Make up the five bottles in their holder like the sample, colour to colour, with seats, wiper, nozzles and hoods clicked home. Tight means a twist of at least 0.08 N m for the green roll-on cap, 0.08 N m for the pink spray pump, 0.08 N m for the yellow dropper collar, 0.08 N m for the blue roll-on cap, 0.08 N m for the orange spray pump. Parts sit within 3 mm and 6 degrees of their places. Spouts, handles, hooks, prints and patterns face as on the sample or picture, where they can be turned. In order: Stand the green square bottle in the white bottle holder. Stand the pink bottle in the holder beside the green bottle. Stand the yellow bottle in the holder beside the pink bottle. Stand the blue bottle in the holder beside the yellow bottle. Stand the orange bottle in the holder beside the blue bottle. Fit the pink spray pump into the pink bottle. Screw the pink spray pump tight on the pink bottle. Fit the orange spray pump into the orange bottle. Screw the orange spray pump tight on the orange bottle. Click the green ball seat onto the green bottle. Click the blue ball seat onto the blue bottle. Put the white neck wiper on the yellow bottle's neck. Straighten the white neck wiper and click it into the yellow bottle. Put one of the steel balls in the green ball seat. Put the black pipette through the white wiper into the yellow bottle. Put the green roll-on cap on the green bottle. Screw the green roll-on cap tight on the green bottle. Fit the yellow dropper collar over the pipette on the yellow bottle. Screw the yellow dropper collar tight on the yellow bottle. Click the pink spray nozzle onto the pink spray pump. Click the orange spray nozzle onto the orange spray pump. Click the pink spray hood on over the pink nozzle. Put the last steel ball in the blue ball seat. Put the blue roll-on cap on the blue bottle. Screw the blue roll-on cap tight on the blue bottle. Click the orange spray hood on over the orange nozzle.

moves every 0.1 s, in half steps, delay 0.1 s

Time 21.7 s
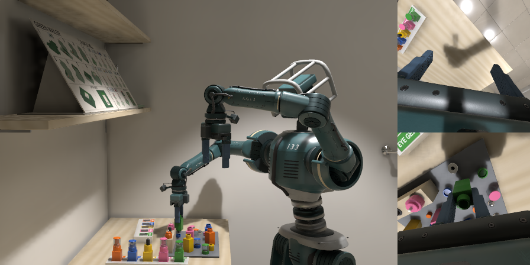C504 R477634760500600500526500597030e532556809 L515550610500600500547500412110e586507589

R398486470500472500500
R400488471500470500500
R404488472500470500500
R411490475501476503500
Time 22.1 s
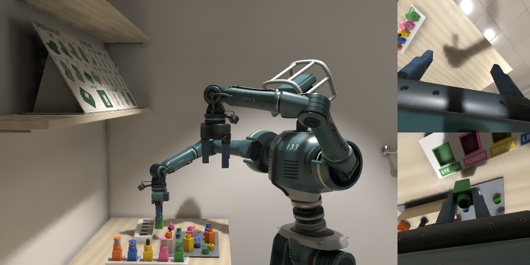C504 R456631754501600500505500600030e515553797 L515550610500600500547500412110e586507589

R424496480501482503500
R449510487
R472520494500496500500
R489516500
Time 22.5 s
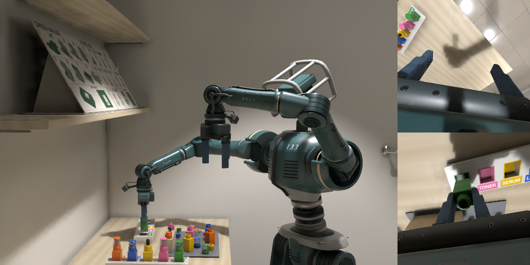C504 R442632750500600500494500600030e505553784 L515550610500600500547500412110e586507589

hold
hold
hold
R501502498
R503506499
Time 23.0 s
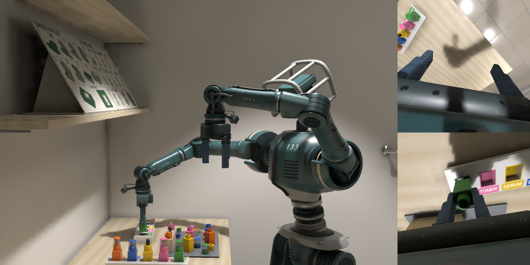C504 R441633749500600500494500600030e504554783 L515550610500600500547500412110e586507589

R503510499500502500500
R503510499
R501510498
R500510500
